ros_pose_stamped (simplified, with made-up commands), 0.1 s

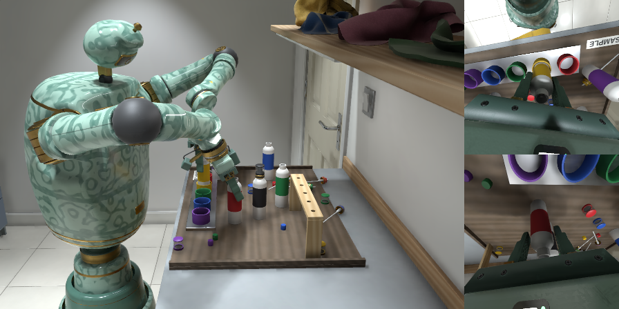R 466 -44 99, 36 20 -91, -49 87 0, 48. L 324 111 107, 0 0 -100, 13 99 0, 37. Base. Camera 715 -1080 570, -23 92 -32, 97 24 0
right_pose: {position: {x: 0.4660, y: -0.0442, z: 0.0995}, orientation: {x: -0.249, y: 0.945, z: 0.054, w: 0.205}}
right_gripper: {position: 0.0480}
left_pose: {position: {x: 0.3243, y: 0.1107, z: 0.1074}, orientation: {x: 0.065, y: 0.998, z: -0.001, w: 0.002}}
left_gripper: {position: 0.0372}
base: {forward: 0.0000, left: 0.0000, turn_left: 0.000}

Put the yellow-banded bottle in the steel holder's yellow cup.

right_pose: {position: {x: 0.4665, y: -0.0442, z: 0.1000}, orientation: {x: -0.249, y: 0.945, z: 0.054, w: 0.204}}
right_gripper: {position: 0.0330}
left_pose: {position: {x: 0.3248, y: 0.1108, z: 0.1060}, orientation: {x: 0.064, y: 0.998, z: -0.001, w: 0.002}}
left_gripper: {position: 0.0482}
base: {forward: 0.0001, left: 0.0001, turn_left: 0.000}
